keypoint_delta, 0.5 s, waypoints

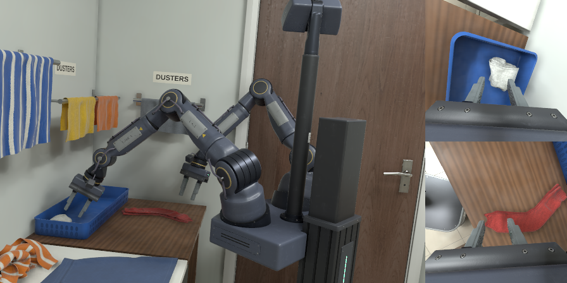R -68 440 1567, -27 95 -18, -89 -17 42, 44. L -460 473 1376, -45 89 -3, -89 -45 -8, 44. Base. Camera 552, 1 13 99, 100 -8 0

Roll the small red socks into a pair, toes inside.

R500501500500500501500500502 L518489501489491499486497498 B500500500
